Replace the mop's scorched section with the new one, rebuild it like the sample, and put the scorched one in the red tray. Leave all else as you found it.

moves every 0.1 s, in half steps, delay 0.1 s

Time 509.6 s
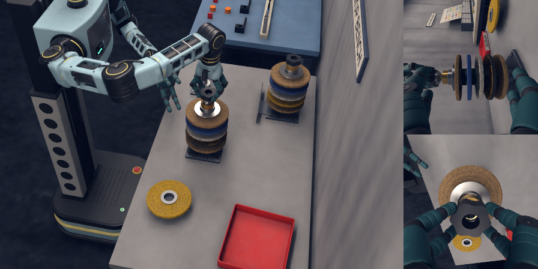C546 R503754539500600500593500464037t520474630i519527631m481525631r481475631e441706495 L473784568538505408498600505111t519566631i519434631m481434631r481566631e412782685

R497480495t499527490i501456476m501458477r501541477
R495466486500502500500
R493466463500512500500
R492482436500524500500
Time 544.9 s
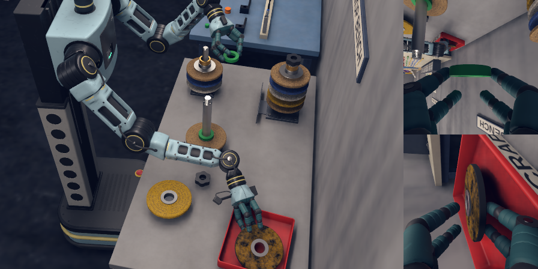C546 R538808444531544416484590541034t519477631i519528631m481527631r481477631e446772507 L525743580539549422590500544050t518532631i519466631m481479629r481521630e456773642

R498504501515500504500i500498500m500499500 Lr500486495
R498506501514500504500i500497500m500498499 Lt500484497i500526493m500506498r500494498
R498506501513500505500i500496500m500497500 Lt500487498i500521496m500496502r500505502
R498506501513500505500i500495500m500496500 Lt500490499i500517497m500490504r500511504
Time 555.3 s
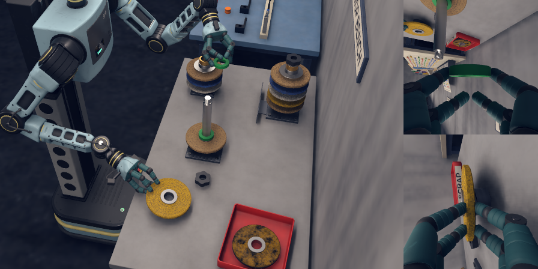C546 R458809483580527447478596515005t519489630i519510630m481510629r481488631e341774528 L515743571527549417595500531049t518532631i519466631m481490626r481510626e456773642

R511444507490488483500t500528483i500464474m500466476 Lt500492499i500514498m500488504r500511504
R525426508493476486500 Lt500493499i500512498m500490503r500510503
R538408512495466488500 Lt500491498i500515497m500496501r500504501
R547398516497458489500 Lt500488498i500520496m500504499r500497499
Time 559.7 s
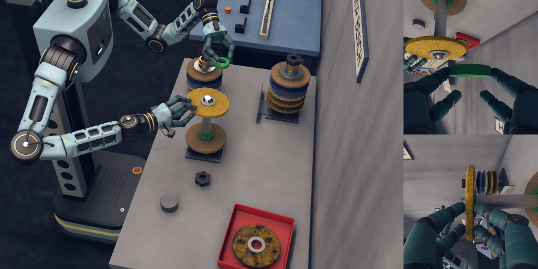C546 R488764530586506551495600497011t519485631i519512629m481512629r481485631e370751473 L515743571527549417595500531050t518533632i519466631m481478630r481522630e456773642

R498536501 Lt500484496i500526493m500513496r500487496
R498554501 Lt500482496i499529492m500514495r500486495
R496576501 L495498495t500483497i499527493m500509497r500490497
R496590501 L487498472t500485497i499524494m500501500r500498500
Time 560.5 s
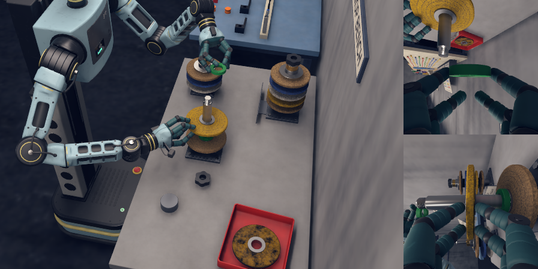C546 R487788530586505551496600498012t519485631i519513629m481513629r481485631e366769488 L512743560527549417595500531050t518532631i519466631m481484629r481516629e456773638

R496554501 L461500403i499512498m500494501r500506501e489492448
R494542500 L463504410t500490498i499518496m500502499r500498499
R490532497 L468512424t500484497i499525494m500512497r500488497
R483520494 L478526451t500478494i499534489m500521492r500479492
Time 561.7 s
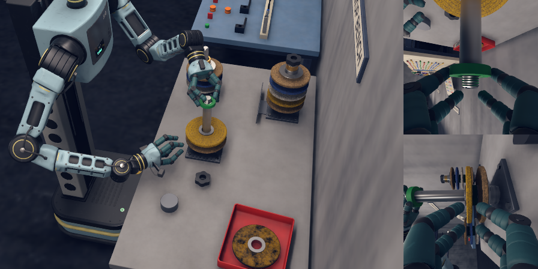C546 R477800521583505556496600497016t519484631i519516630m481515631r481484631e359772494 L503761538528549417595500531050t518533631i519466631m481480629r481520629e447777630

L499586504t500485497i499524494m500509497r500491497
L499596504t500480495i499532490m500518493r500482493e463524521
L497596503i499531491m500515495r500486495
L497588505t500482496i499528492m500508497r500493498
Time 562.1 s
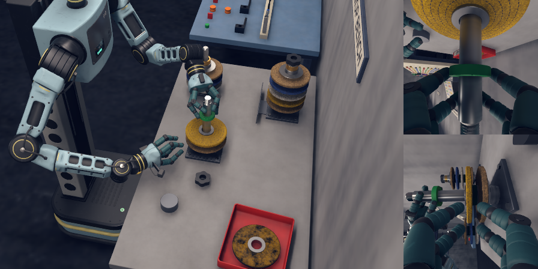C546 R477800521583505556496600497017t519484631i519516631m481516631r481484631e359772494 L504776537527548417595500531049t518532631i519466631m481485628r481514627e442782634

L496578507t500485497i499524494m500502500r500499500
L498562508t500487498i499521496m500499501r500502501
L498544506t500488498i499519496m500497501r500503501
L498524506t501489499i499517497m500497501r500503501
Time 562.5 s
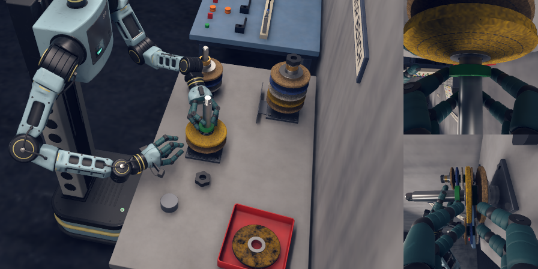C546 R477800521583505556496600497017t519484631i519516631m481516631r481484631e360772494 L503789538527549417595500531049t518532631i519466631m481484629r481516628e438784637

Lt501490498i499517497
Li499517497m500499500
Lt500490498i499517497
Li499517497m500501500
Lt500488498i499520496m500503499r500498499
Lt500487498i499521496m500504499r500497499
R499498504 Li499520496m500503499
Li499520496m500502499
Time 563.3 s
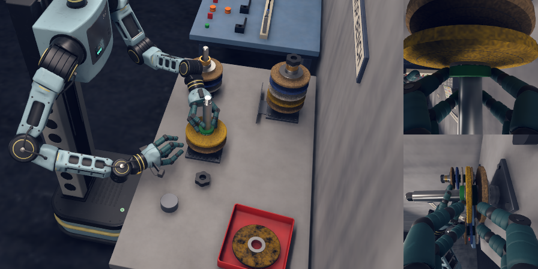C546 R477800521583505556496600497017t519484631i519516631m481516631r481484631e360772494 L503791538528548417595500531049t518532631i519466631m481483629r481516628e437784637

Lt500488498i499519496m500501500r500500499
Li499518496m500500499r500501500
Lt500489498i499518496
Lt500488498i499519496
L499498502i499520496m500502500r500498500
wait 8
Rt500490500i500510500m500510500r500490500 Lt500492499i499512498m500501500
Rt500478500i500522500m500522500r500478500 L497500503t500499500i500502500m500501500r500500499
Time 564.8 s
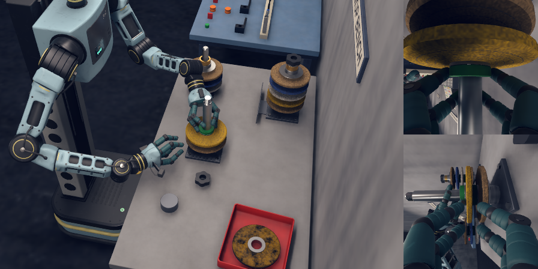C546 R477800521583505556496600497017t519484631i519517631m481516631r481484631e360772494 L504791538527549417595500531050t518532631i519466631m481483629r481516629e438784637

Rt500470500i500530500m500530500r500470500 Lt500502500i500498500m500498500r500502500
Rm500524500 L497500505t500504500i500496500m500496500r500504500
L496498509t500508500i500492500m500487501r500513502
L495496513t500519500i500482500m500473502r500528503
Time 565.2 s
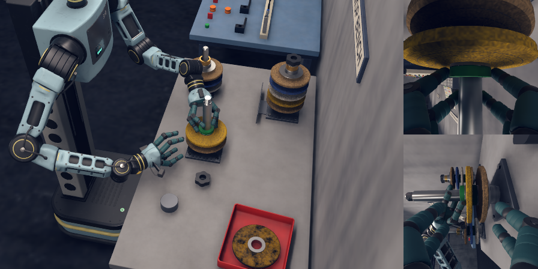C546 R477800521583505556496600497073t519455631i519544631m481544631r481457632e360772494 L503791538527549417595500531055t518535631i519463631m481481629r481518628e437784637

L494494515t500513500i500487500m500475502
L493492521t500506500i500494500m500481501r500520501
L488486540
L480482563
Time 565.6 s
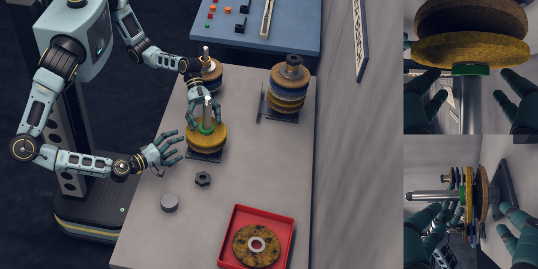C546 R477800521583505556496600497079t519453631i519547631m481547631r481453631e360772494 L502790541528549417595500531082t518549632i519451631m481456631r481544631e437785639

L468484585497500503500m500498500
L458490597496500507500e454518573
L450504590491498518500m500499500r500501500e444516566
R499500504 L443514578486498529500e438514556
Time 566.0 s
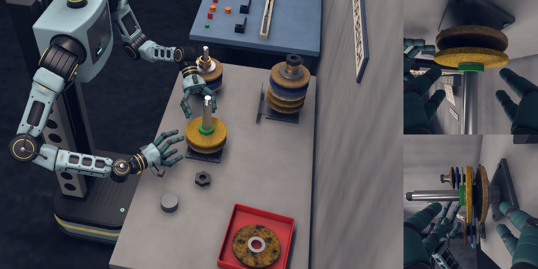C546 R477800521582505556496600497079t519453631i519547631m481547631r481453631e360772494 L497788555527548417595503532080t518548632i519452632m481453631r481547631e432788650

R500500516500498500500 L438524571484498539500e432510555
R500500533500494500500 L435528574483498543500e428504556
R500500554500492500500 L434530578483496543500e425498559
R500500570500490500500 L433530582483496543500e423494558
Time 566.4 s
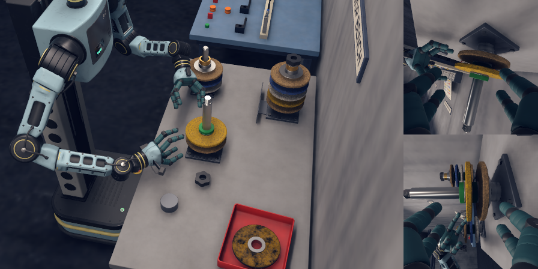C546 R477800524581505558496600497079t519453631i519547631m481547631r481453631e360772494 L486792568518545413591527533080t518548632i519452632m481453631r481547631e420790660

R500500581500488500500 L433528582481496543500e423488557
R501500585500486500500 L436524580481498543500e425484551
R500502587498486499500 L438522581481498543500
R500502589498486499500 L442522582481498543500
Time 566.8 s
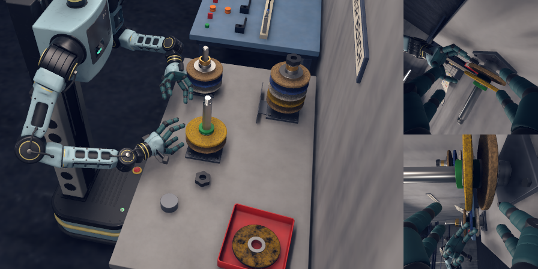C546 R478801539577505564496600497079t519452631i519547631m481547631r481453631e363774495 L475797582510539408579552531080t518548632i519452632m481453631r481547631e406788670

R500502589500486500500 L442520582480496544500
R500500587500486500500 L443518582480496544500
R498502586500486500500 L446516581483496543500
R498502586500486500500 L453512579483498543500
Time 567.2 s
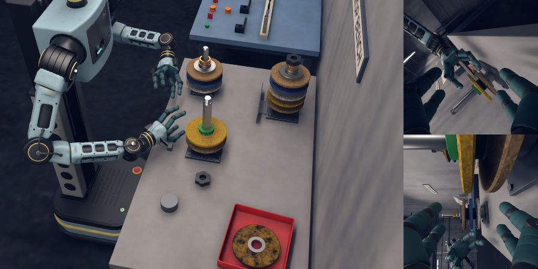C546 R478801554572505570497600497079t519452631i519547631m481547631r481453631e367777496 L465800597503530405562575525080t518548632i519452632m481453631r481547631e393783677

R498504586499486502500 L461508572481498543500
R498502588499486502500 L472502567481496543500
R496502586498484499500 L492502570482490539500
R496502586498482499500 L515504576482484537500
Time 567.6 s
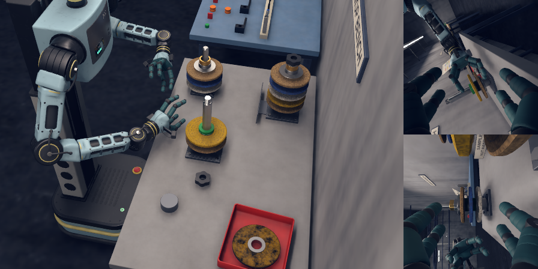C546 R478802570566505575497600496079t519452631i519547631m481547631r481453631e373780498 L458801610499520402540590518080t518548632i519452632m481453631r481547631e386778681

R503504585500482500500 L544508586484476531500
R509504585500484500500 L567510592485470527500
R520506582500488500500 L583510594485464525500
R527506579499490502500 L592508592486462523500
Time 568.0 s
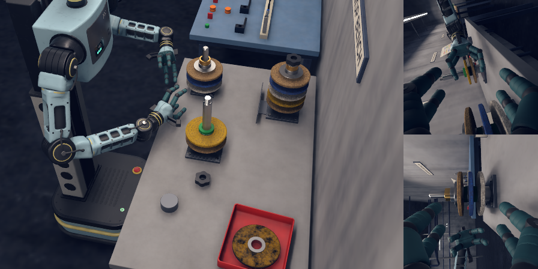C546 R478802585558504581498600496079t519452631i519547631m481547631r481453631e381783502 L466802625511511401520597513080t518548632i519452632m481453631r481547631e386778683

R532506575499492502500 L595508589486462523500
R534504567499492502500 L594506584488464522500
R530504553498494499500 L580506573489468520500
R523502539498496499500 L562506557492476514500
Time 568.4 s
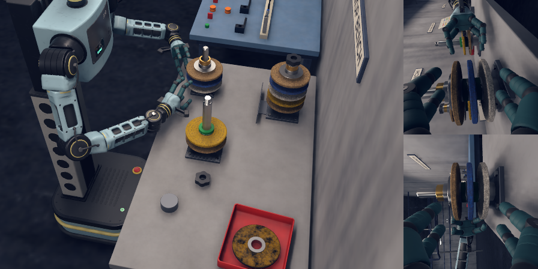C546 R484803599554505584497600496079t519452631i519547631m481547631r481453631e392786508 L483803640530506405504600508080t518548632i519452632m481453631r481547631e392780683

R513502522 L537504534496484509500
hold
hold
L498498499
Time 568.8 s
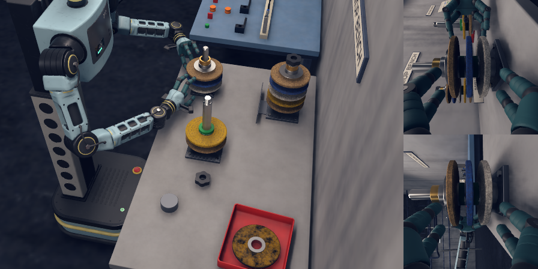C546 R487804603552505585497600496079t519452631i519547631m481547631r481453631e397787512 L490804646538505408498600505080t518548632i519452632m481453631r481547631e397781683

hold
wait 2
R497498495 L499498498
L497498495
hold
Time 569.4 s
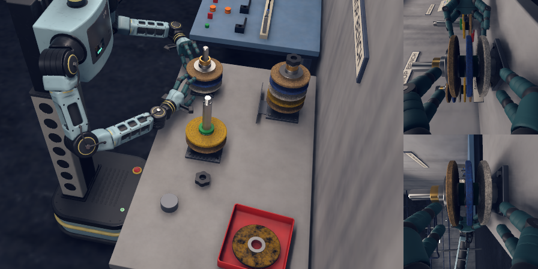C546 R487804603553505585497600495079t519452631i519547631m481547631r481453631e397787511 L490804646538505408498600505080t518548632i519452632m481453631r481547631e396781683

hold
hold
hold
R511500505 L511498490
R527500509 L525498484
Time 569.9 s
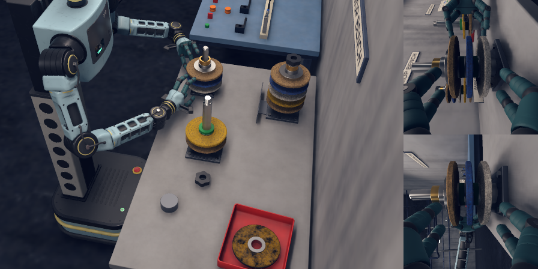C546 R487804602553505585497600495079t519452631i519547631m481547631r481453631e397787511 L490804646538505408498600505080t518548632i519452632m481453631r481547631e396781683

R542500515 L539500477
R545498516 L543498476
R543498517 L541498478
R537498516500500500500 L534498480
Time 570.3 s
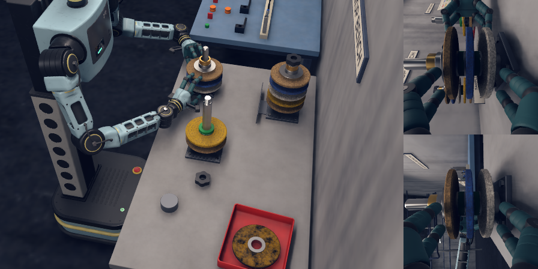C546 R494804605552505585497600496079t519452631i519547631m481547631r481453631e402787515 L497804642538505408498600505080t518548632i519452632m481453631r481547631e401783682

R522498510 L520498487
L508498492
R500498500
hold
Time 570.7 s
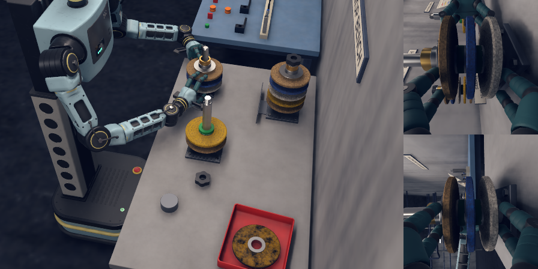C546 R498804607552505585497600496079t519452631i519547631m481547631r481453631e406786518 L501804640538505408498600505080t518548632i519452632m481453631r481547631e406784681

hold
Rt500506500i500495500m500495500r500504500 Lt500496500i500505500m500504500r500496500
Lt500490500i500510500
Ri500495500m500495500r500504500 Lm500504500r500496500
Rt500501500i500499500m500499500r500500499 Lt500502500i500499500m500499500r500495500
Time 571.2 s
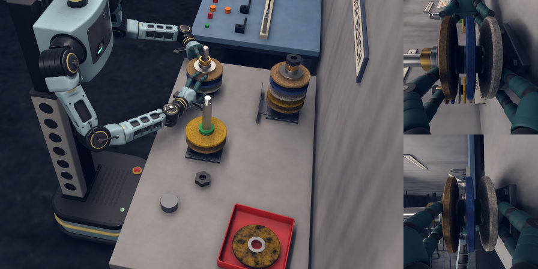C546 R498804607552505585497600496074t519455631i519545631m481545631r481455631e407786518 L501804640538505408498600505073t518545632i519455632m481454631r481545631e406784681

Rt500513500i500481499m500481499r500518499 Lt500490499i500517499m500518499r500482499
Rt500526497i500462493m500462493r500537493 Lt500477496i500536493m500537493r500464493
R499496498t500535492i500450484m500449484r500550485 L498496499t500466492i500551484m500551484r500451484
R499484498 L498484499
R499468498i500451484 L498468499m500549485r500452485
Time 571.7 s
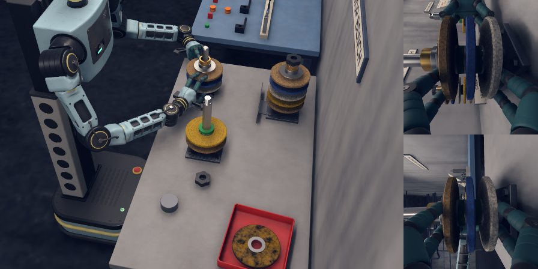C546 R498804607552505585497600496069t519458631i519543631m481543631r481458631e407786518 L501804640538505408498600505069t518542631i519457631m481457631r481542631e406784681

R499446498 L498444499e491488520
R495430497 L496428499
R495420497 L494418498
R497416497 L496416499
